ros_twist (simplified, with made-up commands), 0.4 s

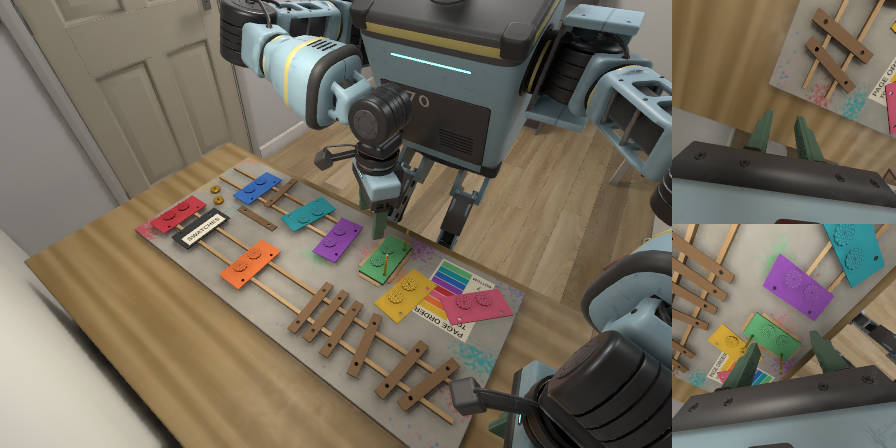R 435 50 109, 0 -1 -100, -64 -77 1, 69. L 652 366 92, 1 -11 -99, -98 -18 1, 31. Base. Camera 833 277 561, -55 -43 -72, -60 80 -2

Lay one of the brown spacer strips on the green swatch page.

right_twist: {linear: {x: 0.000, y: -0.122, z: 0.001}, angular: {x: 0.00, y: -0.01, z: -1.99}}
right_gripper: {position: 0.069}
left_twist: {linear: {x: 0.026, y: 0.064, z: -0.058}, angular: {x: -0.03, y: -0.06, z: -0.57}}
left_gripper: {position: 0.031}
cmd_vel: {linear: {x: 0.000, y: 0.000}, angular: {z: 0.000}}
